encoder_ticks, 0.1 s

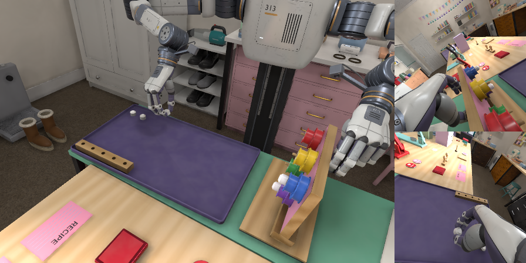R joints 77 69 -88 127 50 -68 91, 492 -240 89, 0 27 -96, 94 -33 -10, 13, tips 15 33 124, 23 61 125, 6 61 125, -10 41 57, -22 41 52. L joints 110 64 -120 119 40 -43 81, 588 239 162, 28 -15 -95, -96 4 -29, 46, tips 15 -16 124, 24 -76 125, 7 -77 125, -10 -40 66, -21 -39 59. Torso joints 645. Base. Camera 1086 122 535, -73 -31 -60, -43 90 6
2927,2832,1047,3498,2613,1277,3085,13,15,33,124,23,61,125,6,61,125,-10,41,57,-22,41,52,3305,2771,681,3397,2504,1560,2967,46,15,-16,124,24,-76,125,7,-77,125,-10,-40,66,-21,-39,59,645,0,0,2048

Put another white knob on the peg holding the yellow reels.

2918,2793,1074,3474,2653,1333,3142,0,15,40,122,23,59,124,6,57,123,-10,41,57,-21,41,52,3304,2770,681,3396,2503,1561,2968,46,15,-15,125,24,-76,125,7,-77,125,-10,-40,66,-21,-39,59,645,0,0,2048
